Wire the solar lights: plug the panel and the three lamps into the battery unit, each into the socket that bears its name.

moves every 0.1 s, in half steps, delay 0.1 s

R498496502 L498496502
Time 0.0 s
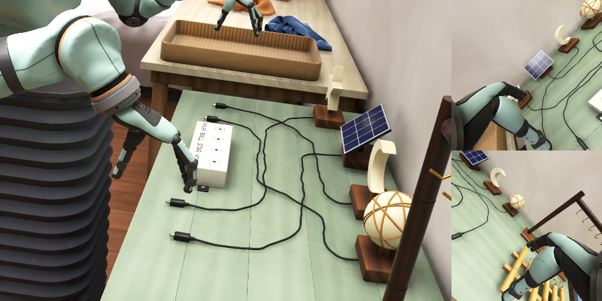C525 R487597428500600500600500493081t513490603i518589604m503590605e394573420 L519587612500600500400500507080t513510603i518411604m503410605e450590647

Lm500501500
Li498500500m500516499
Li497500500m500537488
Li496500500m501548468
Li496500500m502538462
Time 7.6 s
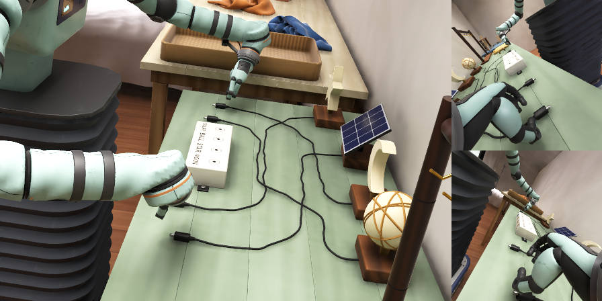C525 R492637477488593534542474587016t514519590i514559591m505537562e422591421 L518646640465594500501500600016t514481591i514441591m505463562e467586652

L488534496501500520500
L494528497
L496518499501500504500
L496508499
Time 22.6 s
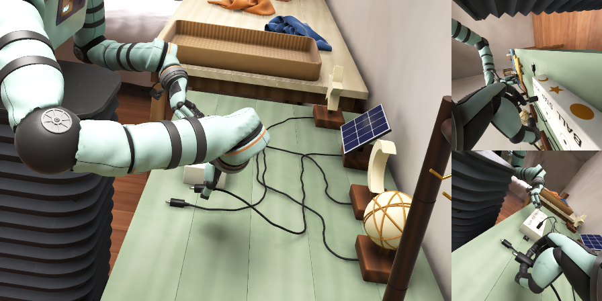C525 R511628489486599502509499600003t515527590i516549591m505537556e455585427 L503627560571567480516512598017t513481591i514440591m505463562e425613638

R543450584501498472500t501507498i501493497m500500497 L504482600497492530500
R543454586501498472500t501508497i501492496 L504484600497492530500e510430587
R540460590501498472500t501509496i502491495m500500498 L506488602497492528500e505424580
R538464591500498474500t501511495i502489494m500501498 L506492602497494528500e503420571
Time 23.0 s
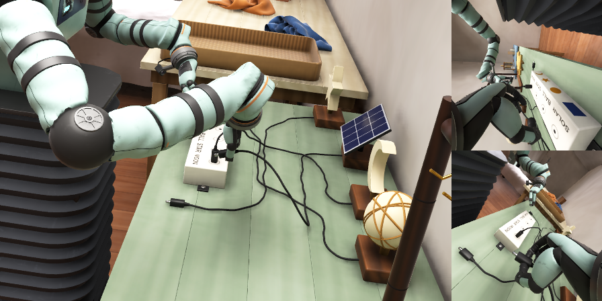C525 R521619509507600502507497600003t515527590i516549591m505537554e464587435 L503625582556581482507517598017t513481591i514440591m505463562e426597657

R535468593500498474500t501512494i502488493 L506494600495494530500e502422561
R535472595501496472500t502514493i502487492 L506496600495492530500e498428548
R531478598501496472500 L506498600497492530500e498440536
R528482600499498469500t502515493i502486491 L504500598495494532500e502452525
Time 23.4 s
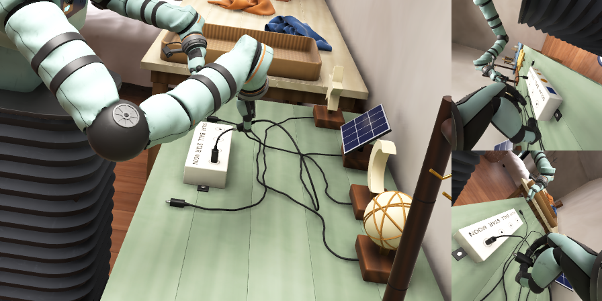C525 R529614530527596503504496600003t514528589i516548591m505538553e474589449 L504626605537591481497521598017t513481591i514440591m505463562e426582668

R522488601499498467500 L503504592493494533500
R516492600500496465500e513526579 L502508585495492534500
R508498601500496465500 L502514575495492534500
R500506599500496464500 L502518565494494536500
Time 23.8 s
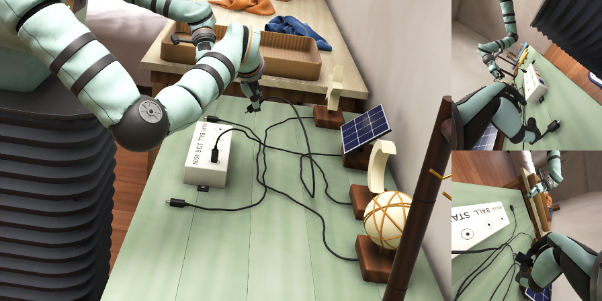C525 R533612553550587503500496600003t514528590i515548591m505538553e477593467 L504629623514596477486525596017t513481591i514440591m505463562e428575672

R487512589500494462500 L501522553492494535500
R477520579500494462500e482528550 L499526542493492533500
R469526568500494462500e480524535 L497526528495492530500
R461530554500494462500e469532529 L497524516495494528500
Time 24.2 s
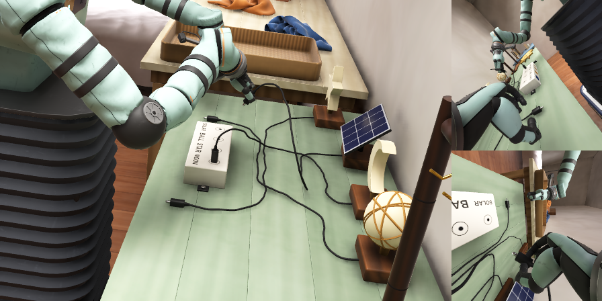C525 R530616569569572505496497600003t514528590i515548591m505538553e474599478 L503634631494596471476526593017t513481591i514440591m505463562e435575671

R453534541498494463500t502513494i502487493 L499520508494494521500
R452536531498494463500t502508497i502491496 L498516502495496515500
R458532520500494465500t502506498i501493497 L498508500499498508500
R466530511499494471500
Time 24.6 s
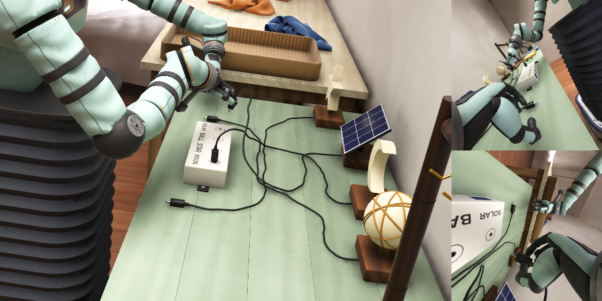C525 R521623576586551509491499600003t515527590i517549592m505538553e463608481 L503638633483593467470527592017t513481591i514440591m505463562e439577669

R475528504499496482500 L498496498
R484524501500498490500
R492514499501500496500
hold
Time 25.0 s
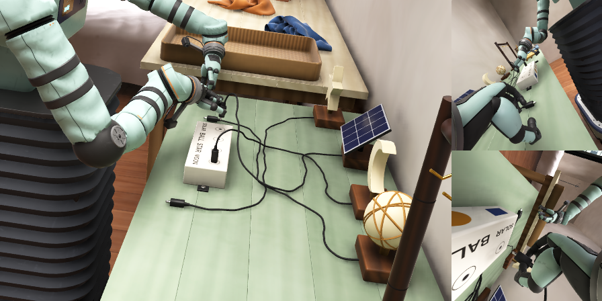C525 R517628577590542510489500599004t516527590i515549592m505538553e458611481 L503638633483593468470526592017t513481591i514440591m505463562e439577669

hold
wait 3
R499496496 L497496495
hold
hold
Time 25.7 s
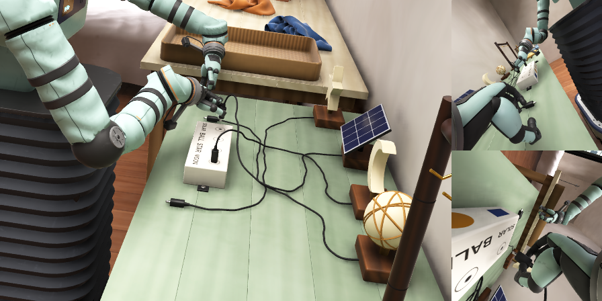C525 R517628577590543510489500599004t516527590i515548592m505538553e458611481 L503638632483593468470526592017t513481591i514440591m505463562e438577669

R498498498
hold
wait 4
R496504497500500486500
R495510495498500475500
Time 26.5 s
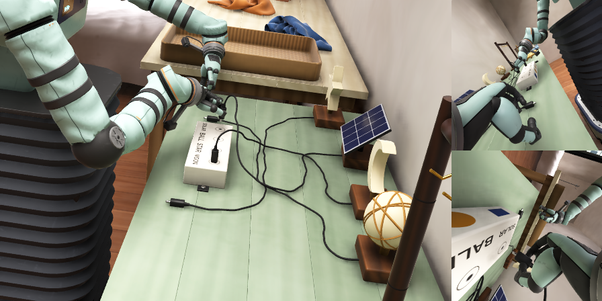C525 R517629577593536510489501599004t516527590i515548592m505538553e456612481 L503638632483593468470526592017t513481591i514440591m505463562e438577669

R494514497499500482500
R496516499
R498516500t499507498
R498514498
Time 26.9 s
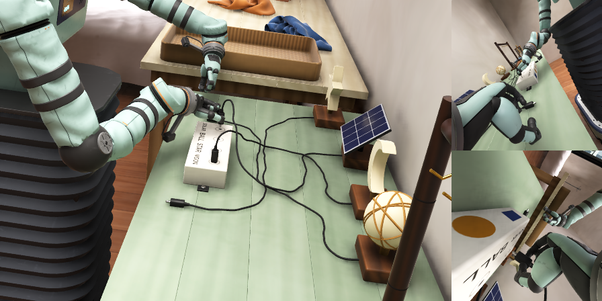C525 R517633577594531510489502599004t515527590i515548592m505538553e452614481 L503638632483593468470526592017t513481591i514440591m505463562e438577669

R498506498
hold
Rt501509496i502491494
Rt501510496i502489494
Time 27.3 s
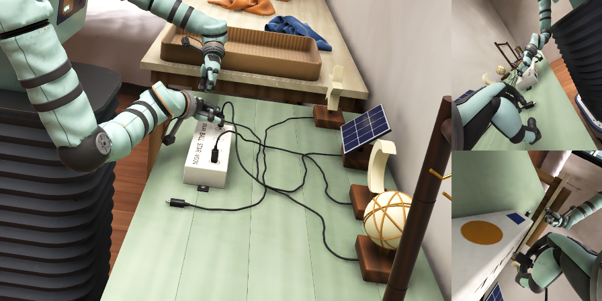C525 R517633577594531510489502599004t514527590i515549592m505538553e452614482 L503638632483593468470526592017t513481591i514440591m505463562e439577669

Rt502514493i503487491
R501502496t503520489i504482487
R501506496t504523486i505479483
R499508496
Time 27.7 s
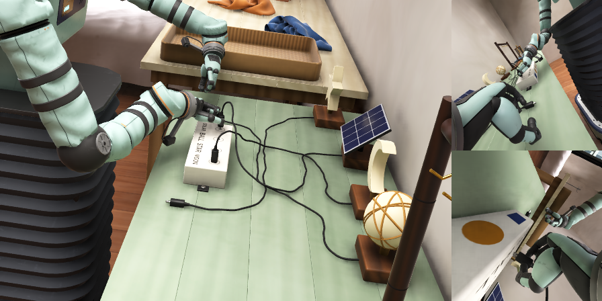C525 R517634577594531510489502599002t514528590i515548591m505538553e452614482 L503638632483593468470526592017t513481591i514440591m505463562e439577669

R499510496
R499512496
R501514496498500500500t505521487
R501516496
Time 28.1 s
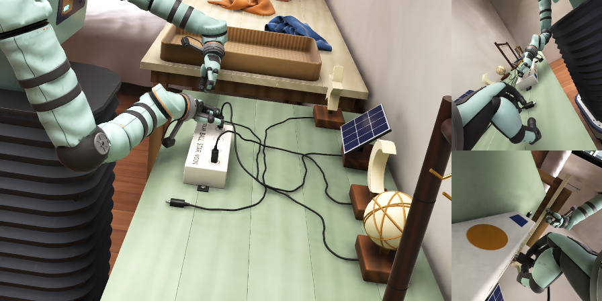C525 R517635577595531510489502599002t512529589i515549591m505538553e451615482 L502638632483593468470526592017t513481591i514440591m505463562e439577669

R499518494
R501496496500500500500
R501494496
hold
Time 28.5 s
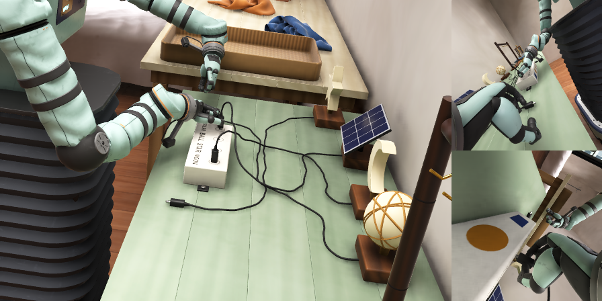C525 R517635577594531510489502599002t512529590i515549591m505538553e451615482 L503638632483593468470526592017t513481591i514440591m505463562e439577669

hold
hold
hold
R499500494t503516491i503484490
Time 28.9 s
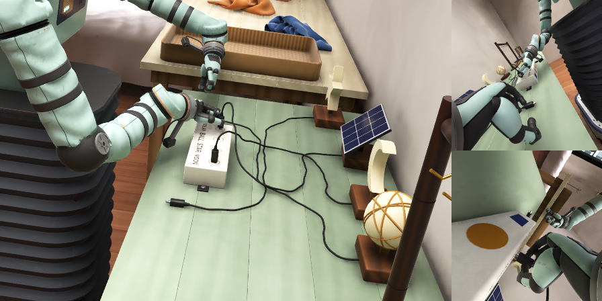C525 R517635577595531510489502599002t513529590i516549591m505538553e451615482 L503638632483593468470526592017t513481591i514440591m505463562e439577669

R499500494498502502500t501505498i501495498
R499498494t500499500i500499500
R499492496t500498500i500501500
R499488496t500498500i500501499
